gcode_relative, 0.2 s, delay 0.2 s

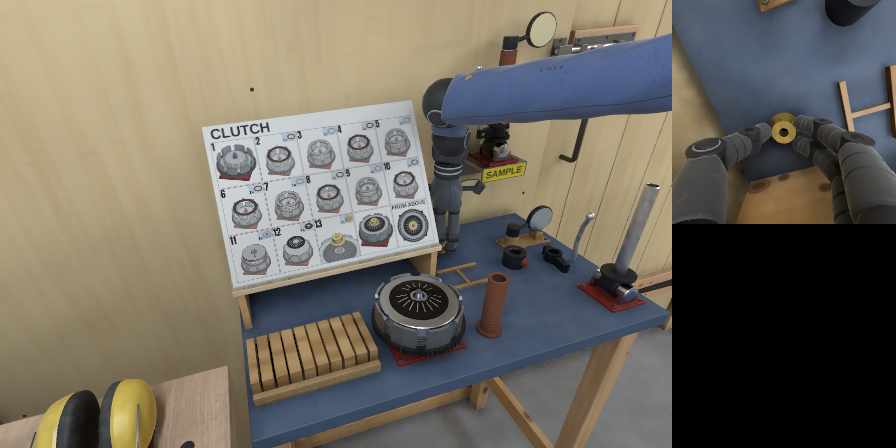R 1054 -297 27, 3 -2 -100, -87 50 -3, 28, tips 0 -28 176, 15 23 178, -15 23 178. Base. Camera 438 233 535, 80 -33 -50, -41 -91 -6

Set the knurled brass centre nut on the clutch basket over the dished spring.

G91 G1 X0.0 Y0.0 Z0.0 A0.0 B0.0 C0.0 S23.1
M100 (thumb) 0.0 4.0 -0.9
M100 (index) 0.0 -1.2 0.0
M100 (middle) 0.0 -4.2 -1.0
